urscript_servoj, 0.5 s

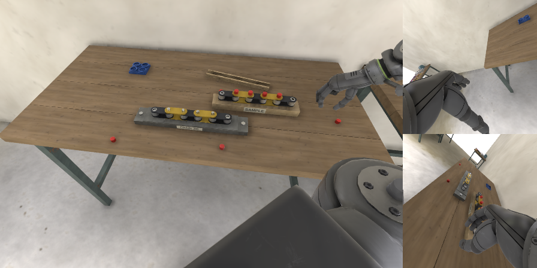R joints 81 118 -90 89 130 -69 -73, 268 -595 126, 0 1 -100, 82 57 1, 27, tips 12 19 105, 20 59 105, 5 59 105, -8 34 55, -18 33 50. L joints 149 81 -125 107 90 -76 26, 475 400 302, 0 0 -100, -100 0 0, 81, tips 13 10 103, 18 -89 104, 3 -90 105, -11 -90 102, -24 -88 86. Torso joints 678. Base. Head -33 51. Camera 115 -42 522, 52 -34 -78, -54 -84 0
servoj([1.4200, 2.0548, -1.5630, 1.5536, 2.2699, -1.1966, -1.2662]) # right
rq_move(169) # right
set_thumb([0.012, 0.019, 0.105]) # right
set_index([0.020, 0.059, 0.105]) # right
set_middle([0.005, 0.059, 0.105]) # right
set_ring([-0.008, 0.034, 0.055]) # right
set_little([-0.018, 0.033, 0.050]) # right
servoj([2.6017, 1.4063, -2.1813, 1.8699, 1.5634, -1.3335, 0.4454]) # left
rq_move(0) # left
set_thumb([0.013, 0.010, 0.103]) # left
set_index([0.018, -0.089, 0.104]) # left
set_middle([0.003, -0.090, 0.105]) # left
set_ring([-0.011, -0.090, 0.102]) # left
set_little([-0.024, -0.088, 0.086]) # left
set_torso([0.678])
set_base([0.000, 0.000, 0.0000])
set_head([-0.5741, 0.8954])

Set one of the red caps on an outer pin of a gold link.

servoj([1.5029, 1.9866, -1.7716, 1.2355, 2.3126, -1.0362, -1.2400]) # right
set_index([0.020, 0.059, 0.106]) # right
set_middle([0.005, 0.060, 0.105]) # right
set_little([-0.017, 0.033, 0.050]) # right
set_base([0.000, 0.000, 0.0001])
